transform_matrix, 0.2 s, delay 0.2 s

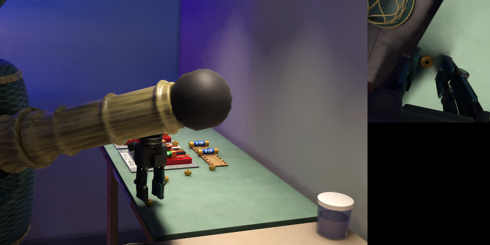R 503 -123 40, 0 0 -100, 99 15 0, 39. Base. Camera -18 -1398 621, 42 87 -26, 90 -43 3
matrix: -0.150 0.989 -0.001 0.503 0.989 0.150 -0.004 -0.123 -0.003 -0.001 -1.000 0.040; gripper: 0.039
base: 0.000 0.000 0.000

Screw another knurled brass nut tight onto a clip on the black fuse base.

matrix: -0.136 0.991 0.003 0.498 0.991 0.136 -0.011 -0.122 -0.011 0.002 -1.000 0.027; gripper: 0.016
